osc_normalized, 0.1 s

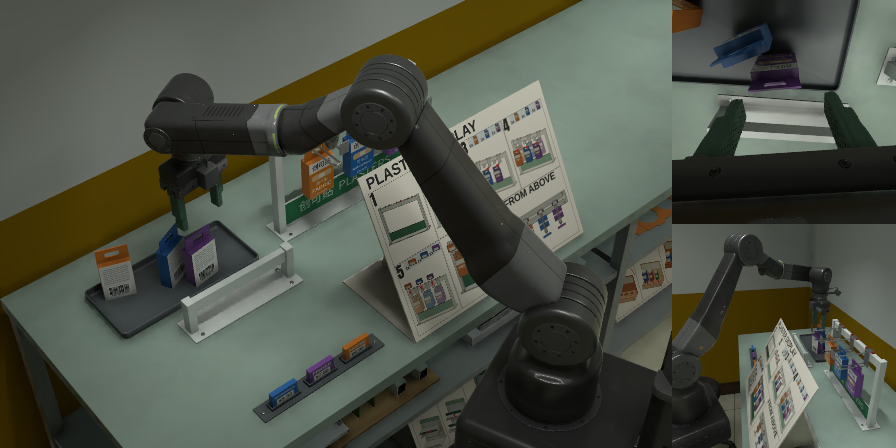R 689 55 156, 0 0 -100, -19 -98 0, 70. Base. Camera -204 1121 1363, 37 -64 -67, -87 -49 -2

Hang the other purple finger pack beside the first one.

[0.004, 0.012, -0.017, 0.000, 0.000, 0.000, -0.27, 0.000, 0.000, 0.000]
